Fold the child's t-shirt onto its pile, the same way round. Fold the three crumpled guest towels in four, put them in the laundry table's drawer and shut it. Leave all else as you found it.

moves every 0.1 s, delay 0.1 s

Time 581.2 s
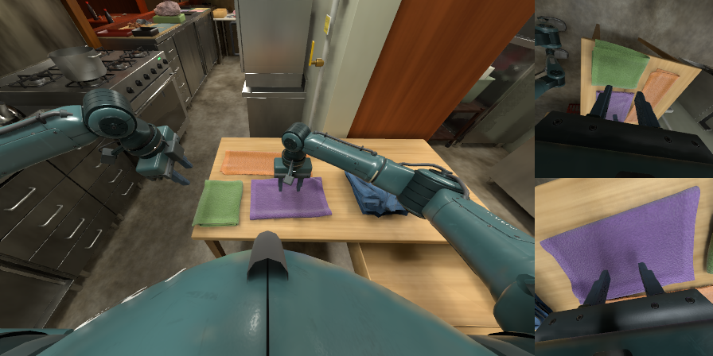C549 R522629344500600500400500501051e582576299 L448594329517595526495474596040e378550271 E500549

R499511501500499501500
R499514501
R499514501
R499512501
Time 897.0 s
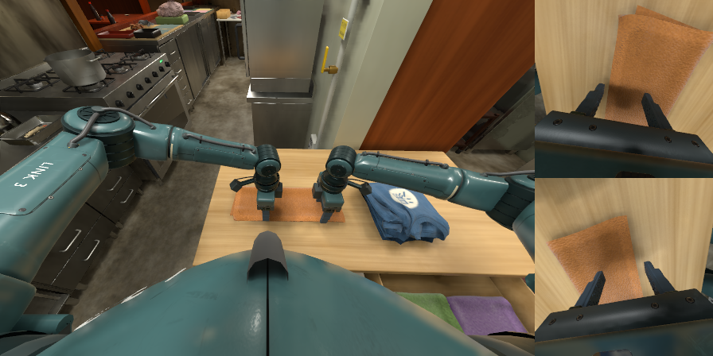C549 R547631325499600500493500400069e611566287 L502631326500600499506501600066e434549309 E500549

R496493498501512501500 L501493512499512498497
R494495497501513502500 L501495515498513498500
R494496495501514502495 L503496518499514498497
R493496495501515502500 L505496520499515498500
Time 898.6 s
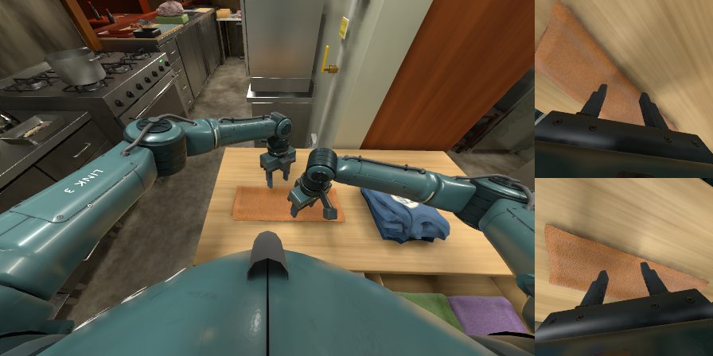C549 R528628323496599511413502451057e601573291 L513628351503599487587503549057e457555308 E500549

R488505504500516500500 L507504501500516499500
R489505506500515501500 L507505501500515499500
R490506506500514501500 L507507500501515499500
R491508506500514500500 L506508499501514499500
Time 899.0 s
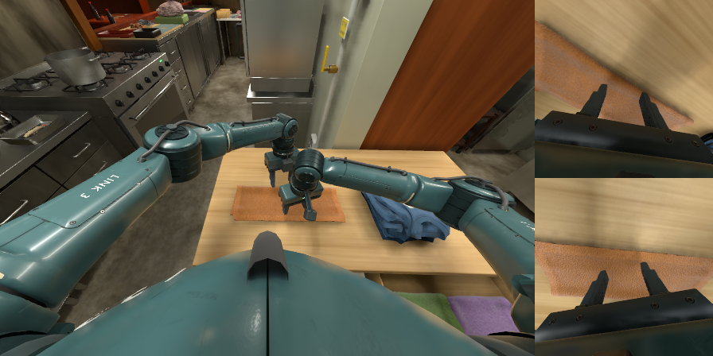C549 R523630325498599512404501473057e595577293 L516631351502599487596502527057e463557307 E500549

R492508506500513500500 L505508499500513499500
R492508506500512501500 L505508500500512499500
R493508506500511501500 L505508499500511500500
R494507505500510500500 L503507499501510500500
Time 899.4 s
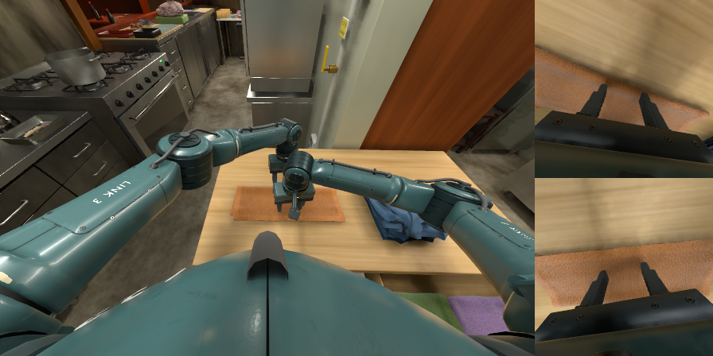C549 R520634328499599511400500492057e590580294 L518634350500599486600501508057e468560305 E500549

R495506504500508500500 L503506499501508499500
R497503503 L502503499500505499500
R499501501500501501500 L501501500
hold
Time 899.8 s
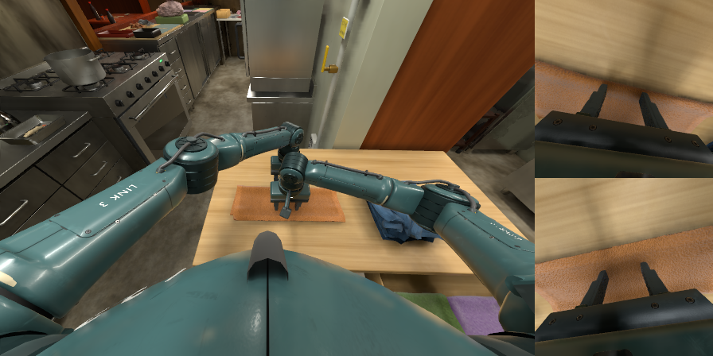C549 R519635329500599511400500500057e588581294 L519636350500599487600500500057e469561304 E500549

R500500500500500500500
L500500499
R500501500 L500501497
R500503500 L500503496
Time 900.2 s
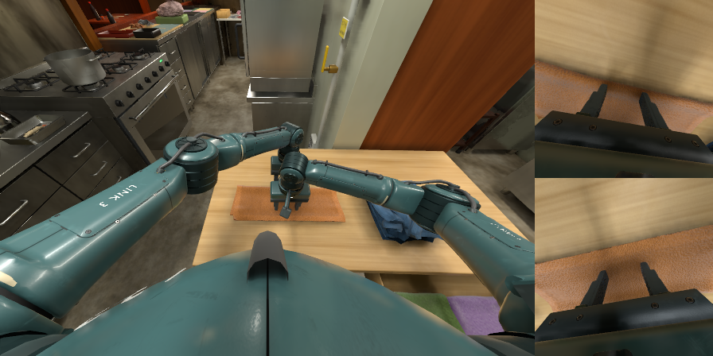C549 R519636329500599511400500500057e588581294 L519636349500599487600500500057e469561305 E500549

R500504500 L500504496
R500504500 L499504498
R500504500 L499504499
R500503500 L500504500
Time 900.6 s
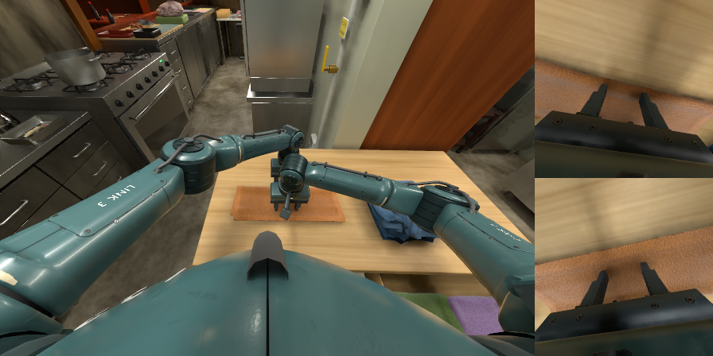C549 R519637330500599511400500500057e588582294 L519638348500599487600500500057e468562305 E500549

R500503500 L500503500
R500504501 L500503500
R500504501 L500504500
R500504501 L500504500
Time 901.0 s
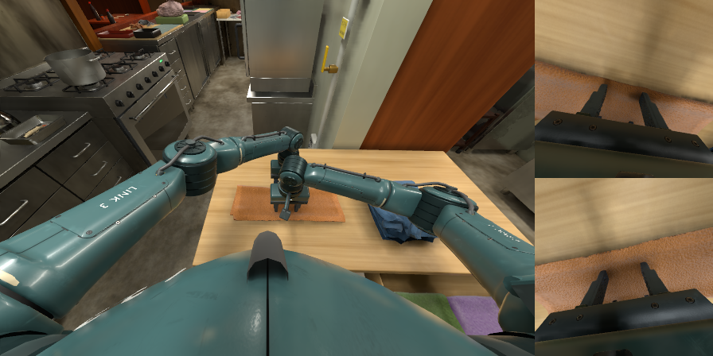C549 R519639330500599511400500500057e588582294 L519639348500599487600500500057e468563304 E500549

hold
L500504500
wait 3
R500503501
hold
R500503500500500500497 L500504500500500500497
hold
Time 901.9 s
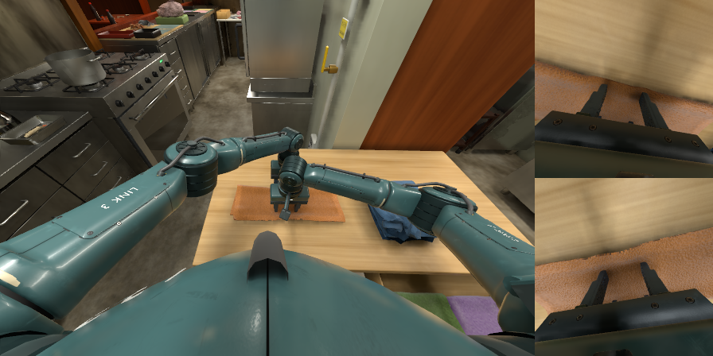C549 R519639330500599511400500499057e588582294 L519639349500599487600500500057e469563304 E500549

R500504501500500500497 L500504499500500500497
hold
R501503500500500500497 L500503500499500500497
L500504500
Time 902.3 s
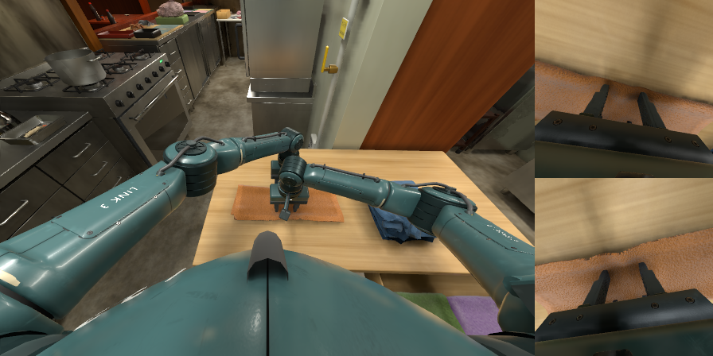C549 R518639330500599512400500499049e588582294 L519639349500599488600500500049e469563304 E500549

R501504500500501500497 L500504499500500500497
hold
R501504500500500500497 L500504500499500500497
hold
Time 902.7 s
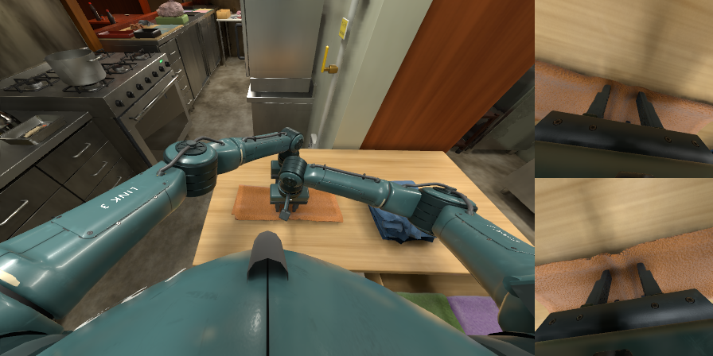C549 R518639330499599512400499500043e588582294 L519639349500599488600500500043e469563304 E500549

R501504500499500500497 L500504499500500500497
hold
R501504500500500499497 L500504499499500500497
hold
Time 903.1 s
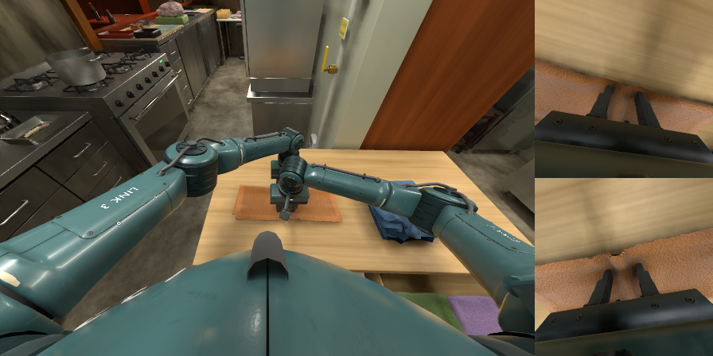C549 R519639330499599512400499500038e588582294 L519639349500599488600501500038e469563304 E500549

R501503500500500500497 L500504499500500500497
hold
R501504500499500500497 L500504500499500500497
hold
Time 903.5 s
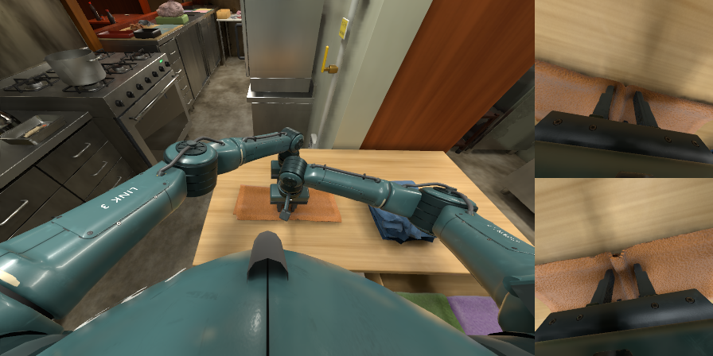C549 R519639330499599512400500500032e588582294 L519639349499599488600501500033e469563304 E500549

R501504500500500500496 L500504499500500500496
hold
R501504500500500499496 L500504499500501500496
hold
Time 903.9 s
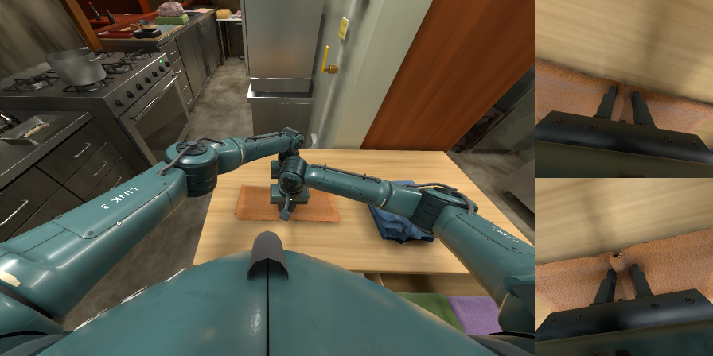C549 R519639330499599512400499499026e588582294 L519639349499599488600501500026e469563304 E500549

R501503500499500500497 L500504500499500500497
hold
R501504500500501500497 L500504499500500500497
hold
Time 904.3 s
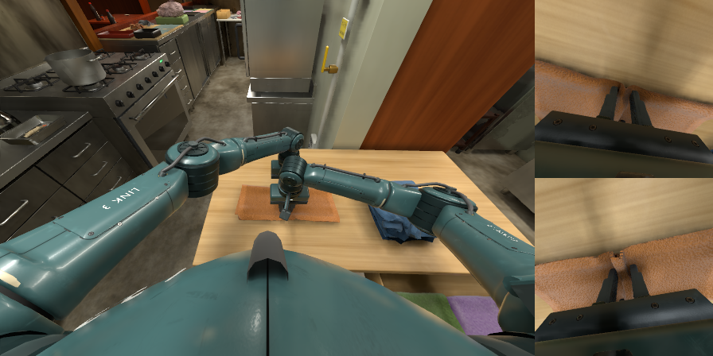C549 R518639330499599512400500499020e588582294 L519639349499599487600501500021e469563304 E500549

R501504500499500500496 L500504500499500499496
hold
R501504500500500499495 L500504500500500500495
hold
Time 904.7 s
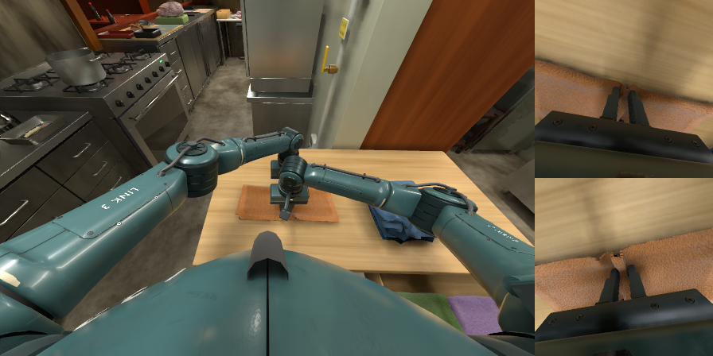C549 R519639330499599511400499500014e588583294 L519639349500599487600500500014e469563304 E500549

R501504500500500500493 L500505499500500500493
R501504500499500500493 L500504500500500500493
R501504500499500500495 L499504500499500500495
R501504500500500500495 L499504500499500500495
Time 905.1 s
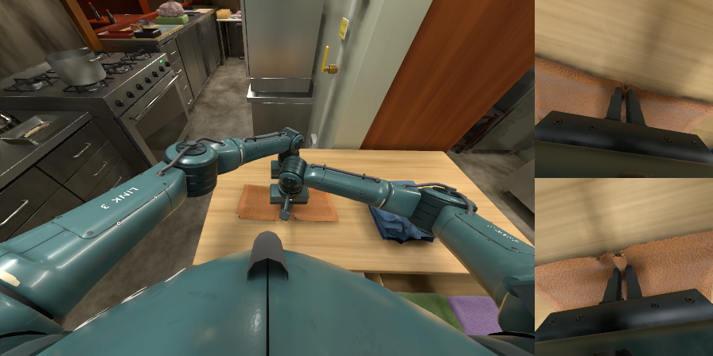C549 R518639330500599511400500500009e587583294 L519639348500599487600500500009e469563304 E500549

hold
hold
L500505500
hold
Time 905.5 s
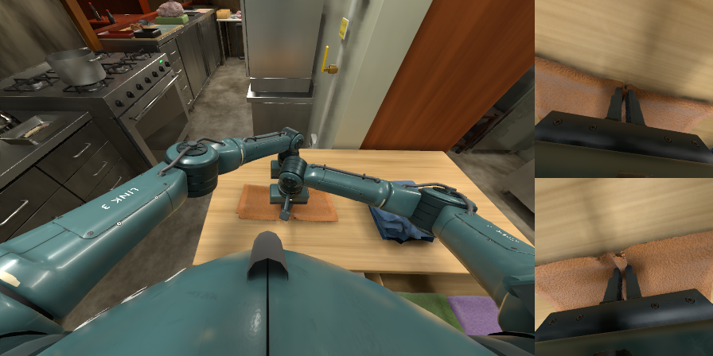C549 R518639330499599512400499499008e588583294 L519639348500599487600500501008e469563304 E500549

L500504500
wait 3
R502499500 L500499500
R502494500 L500493500
R501489501 L500488500
R500485500 L500485500501501500500
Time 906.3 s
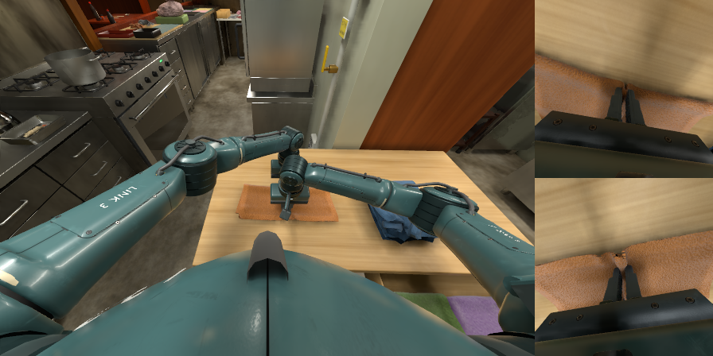C549 R519637330500599512400500500008e588581294 L519637348500599487600500501008e467561305 E500549

R500483500500500499500 L499483500
R500482500 L499482500500500499500
R500480500 L499480501500500499500
R500479500500501500500 L500479500
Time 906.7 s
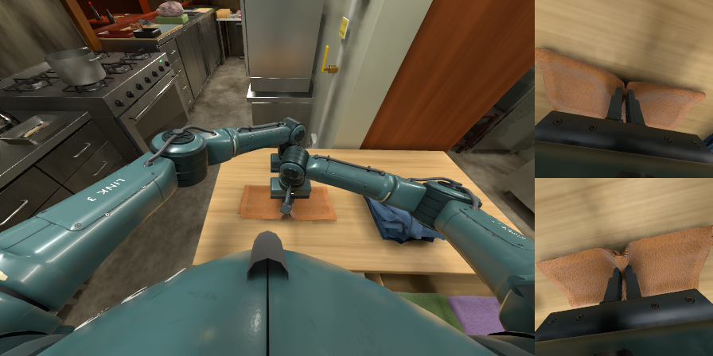C549 R519629330500599512400500499008e588579296 L518629348500599488600500500008e463557307 E500549

R500478500 L500477499
R500476499 L500476499
R499475498 L499475499e495483504
R499475499 L498475498
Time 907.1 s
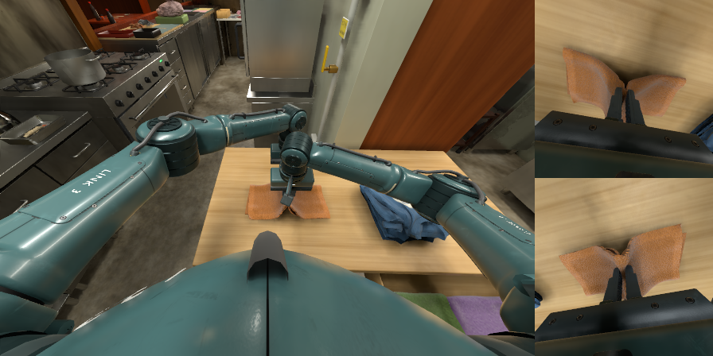C549 R519619329500599512400500500008e588575298 L518619348500599488600500500008e460551309 E500549

R498475498e498487507 L499475498
R498476498e500481509 L499476498
R498478498e501477509 L498477498
R498479497e501476508 L497479497
